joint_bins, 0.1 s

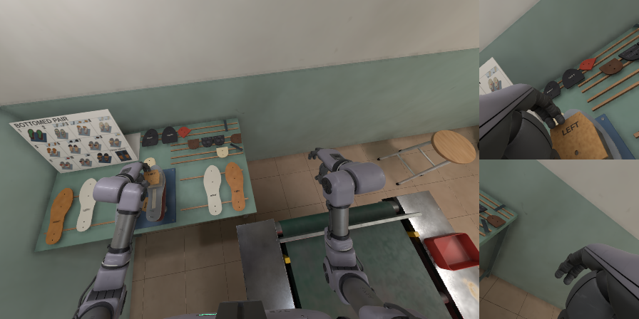R joints 1 16 134 13 -97 11, 430 -310 1057, 0 0 -100, 100 0 0, 71, tips 15 4 125, 24 89 125, 5 89 125, -11 40 66, -27 38 59. L joints -7 28 115 13 -72 26, 447 406 959, 0 0 -100, -97 -24 0, 52, tips 15 -13 124, 23 -78 125, 5 -83 125, -12 -43 56, -28 -40 51. Torso joints 563. Base. Camera 218 -2 1652, 39 -2 -92, -4 -100 0

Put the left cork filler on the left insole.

128 128 128 128 128 128 187 128 128 128 128 128 128 128 128 128 128 128 128 128 128 128 127 126 126 126 131 126 99 128 128 128 128 128 128 128 128 128 128 128 128 128 128 128 128 128 128 128
